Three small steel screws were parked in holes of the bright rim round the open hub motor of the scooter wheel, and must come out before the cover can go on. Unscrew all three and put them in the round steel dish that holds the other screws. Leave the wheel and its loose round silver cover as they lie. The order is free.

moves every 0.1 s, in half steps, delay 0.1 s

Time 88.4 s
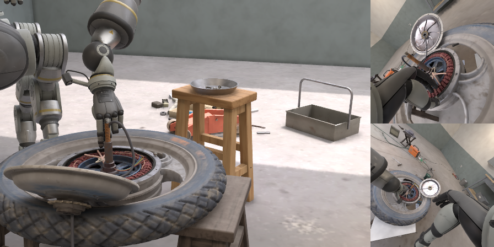C518 R403517528500600500549500413081t513490603i518589604m503590605r489590602l476588586e322510558 L451594506500600500469500595016t510476605i520448605m505448605r492466556l482467550e463498585

L522500534
L559498526t500499500
L552502500
L516502471
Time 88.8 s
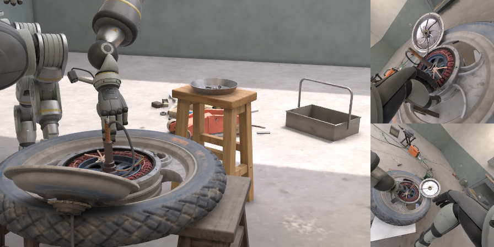C518 R403517528500600500549500413081t513490603i518589604m503590605r489590602l476588586e322510558 L457594512500600500469500595014t513474605i520446606m505447606r492466556l482467550e465496589

L477500465
L453500479
L453498504e488508504
L465500523t507497500
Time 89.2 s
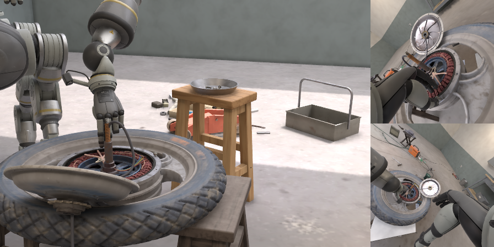C518 R403517528500600500549500413081t513490603i518589604m503590605r489590602l476588586e322510558 L452594506500600500469500595016t508477605i520448605m505448605r492466556l482467550e464498585

L522502534
L560500529
L556502520
L524500508
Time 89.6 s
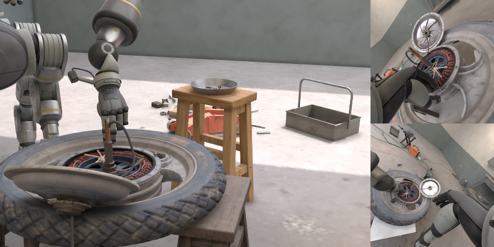C518 R403517528500600500549500413081t513490603i518589604m503590605r489590602l476588586e322510558 L457594512500600500469500595014t513473605i520446606m505447606r492466556l482467550e465496589

L506498499
hold
hold
L503500492
L501502484
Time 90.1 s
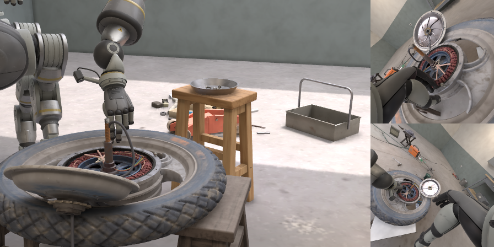C518 R403517528500600500549500413081t513490603i518589604m503590605r489590602l476588586e322510558 L459594512500600500469500595013t513473605i520448605m505448605r492466556l482467550e466495589

L482506482
L464508487500506500500
L472506494500544500500e522486473
L489502497500584500500
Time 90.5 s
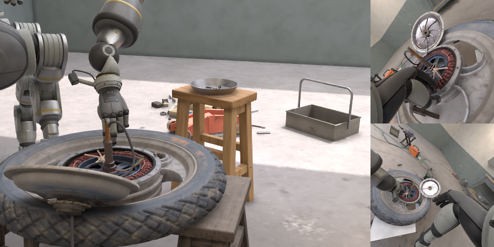C518 R403517528500600500549500413081t513490603i518589604m503590605r489590602l476588586e322510558 L455595509500600500471500596013t513473605i520448605m505448605r492466556l482467550e464497587

L504500500500602500500
L503500501501606502500
L507498501501604502500
L507498501500604500500
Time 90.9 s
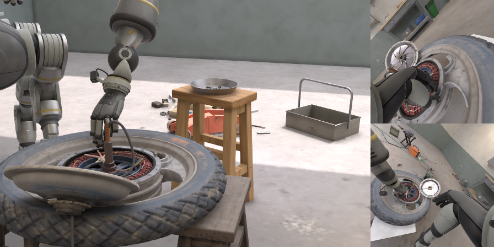C518 R403517528500600500549500413081t513490603i518589604m503590605r489590602l476588586e322510558 L453596509500600500540500591013t513473605i520448605m505448605r492466556l482467550e475488571

L505498502502606499500
L504500500502598499500
L504498498503562501500
hold
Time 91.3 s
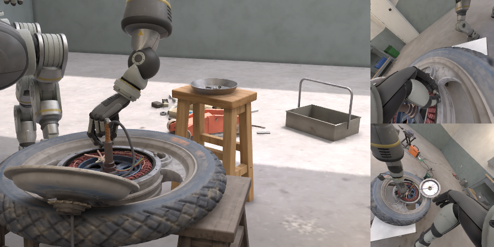C518 R403517528500600500549500413081t513490603i518589604m503590605r489590602l476588586e322510558 L454596509500600499593500537013t513473605i520448605m505448605r492466556l482467550e473484552

hold
Lt500498500i500502500m500502500
Lt500494500i500505500m500505500
Li500505500m500505500
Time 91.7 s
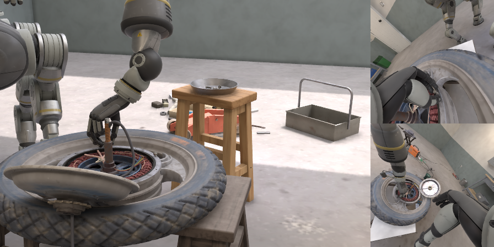C518 R403517528500600500549500413081t513490603i518589604m503590605r489590602l476588586e322510558 L454595509500600500596500528011t513472605i520449605m505449605r492466556l482467550e472484549

Lt500494500i500506500m500506500
Lt500494500i500501500m500506500
Lt500498499i499502499m500501499
Lt500494497i499504498m500501498r500500499l500500499
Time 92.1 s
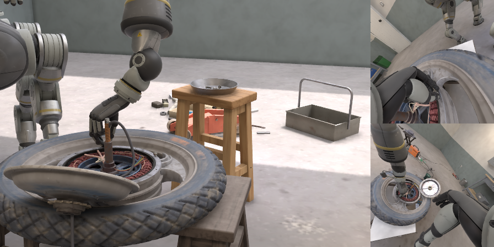C518 R403517528500600500549500413081t513490603i518589604m503590605r489590602l476588586e322510558 L454595509500600500596500528001t513467605i521452606m505455606r492466556l482467550e472484549

Lt501491496i498507498m500502498r500500497l501500498
L500500500500494500500
L498500501500456500500l501500498
L498500501500416500500r500500498l500500498
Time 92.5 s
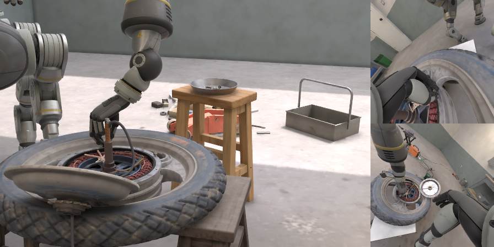C518 R403517528500600500549500413081t513490603i518589604m503590605r489590602l476588586e322510558 L454596509500600500594500534000t513466604i520453606m505456604r492466553l483467548e472484550

L498498501498398501500r500500498
L496498500498396501500r500500498l500500498
L495498498500398500500
L496498497500400500500t502491497i500504498r500500498l500499498
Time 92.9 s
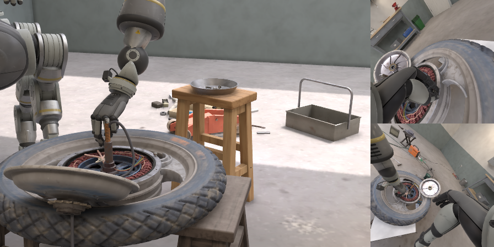C518 R403517528500600500549500413081t513490603i518589604m503590605r489590602l476588586e322510558 L454596509500600500544500590000t512467604i519454605m505456604r492467551l482467546e476486567

L496498497499398498500e443556593
L499496498499396498500
L498496496497394499500t501491497m499502499r500499498l500499498
L498496496499394498500e415554522
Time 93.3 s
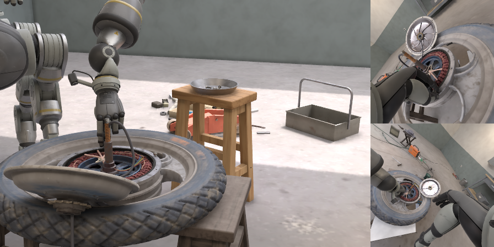C518 R403517528500600500549500413081t513490603i518589604m503590605r489590602l476588586e322510558 L454596509499600501469499595000t512466604i520455605m505456604r492466549l482466544e465497586

L500496496499394498500
L500498496499394498500e415546479
L500498496499394498500r500499499
L502498495501394497500e419534445
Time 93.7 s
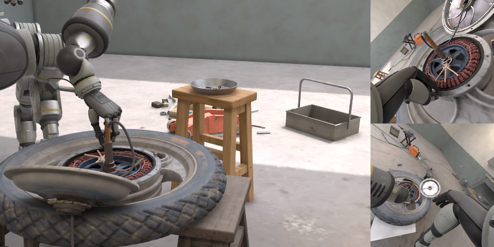C518 R403517528500600500549500413081t513490603i518589604m503590605r489590602l476588586e322510558 L453596509499600500410499543000t511466604i520455605m504457604r492466548l482465543e447508587

L503496496501394497500
L503496496501400497500
L501498497501436497500
L501498497501476497500
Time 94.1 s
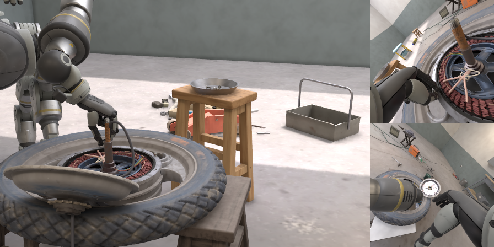C518 R403517528500600500549500413081t513490603i518589604m503590605r489590602l476588586e322510558 L453596509499600500404499471000t511466604i520455605m504457604r492465547l482465543e430514573

hold
hold
L502496499500500500500t502493497r499499500
Lt502498499i499499500m501497500r499500503l501501503
Lt501505500i500495500m501493501r500501507l501502506
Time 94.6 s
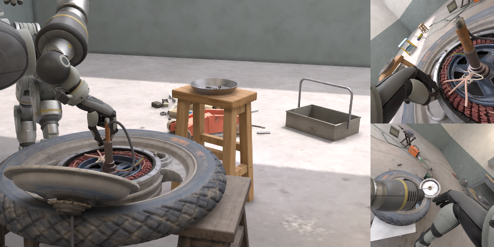C518 R403517528500600500549500413081t513490603i518589604m503590605r489590602l476588586e322510558 L453596509500600500406500466000t511466604i520455605m504457604r492464547l482465543e428514571

L502498499t501507500i500493500m501492501r500501505l500501504
Lt501507500m500493501
Lr500500502l500500501
Lt500501500m500499500l501501502
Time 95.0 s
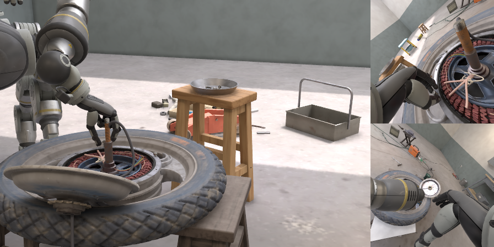C518 R403517528500600500549500413081t513490603i518589604m503590605r489590602l476588586e322510558 L453596509500600500406500466013t512473604i520448605m505448605r491466553l482467547e428514571

hold
L500500500500520500500r500500501
L500500500500560500500l500500501e539494545
L501500502500588500500r500501501
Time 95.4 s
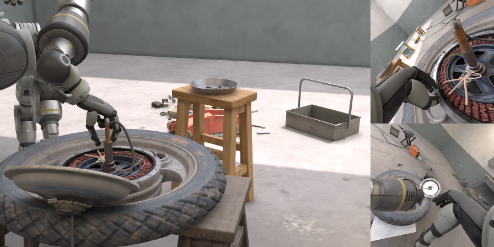C518 R403517528500600500549500413081t513490603i518589604m503590605r489590602l476588586e322510558 L453596508500600500402500478013t512474604i520448605m505448605r492466555l483468549e429514572

L499500503500598500500
L499500503500602500500e579468556
L501500502498602501500
L501500502499600503500
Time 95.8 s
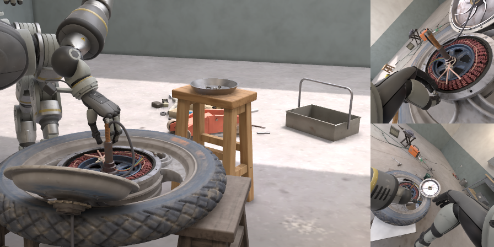C518 R403517528500600500549500413081t513490603i518589604m503590605r489590602l476588586e322510558 L454596509501600500414501551013t512473604i520448605m505448605r492467555l482468550e444509585

L500500500501600502500e583452508
L502500499500602500500
L503500501499602503500
L502500499499600503500
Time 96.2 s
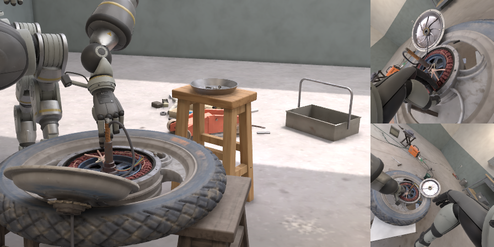C518 R403517528500600500549500413081t513490603i518589604m503590605r489590602l476588586e322510558 L453596509501600500474500596013t512473604i520448605m505448605r492467555l482468550e461500588

L504498498498596501500
L504498500500596500500
L506498499501598502500e534452392
L509498495501600502500
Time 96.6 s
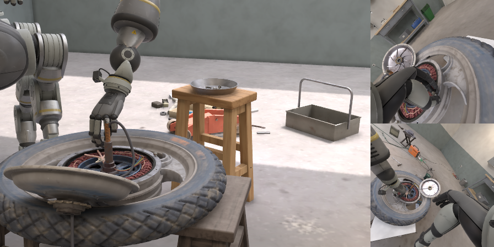C518 R403517528500600500549500413081t513490603i518589604m503590605r489590602l476588586e322510558 L453596509501600499546501589013t512473604i520448605m505448605r492467555l482468550e475488573

L505500497502602499500
L505498497502586499500
L503498496503546501500
hold
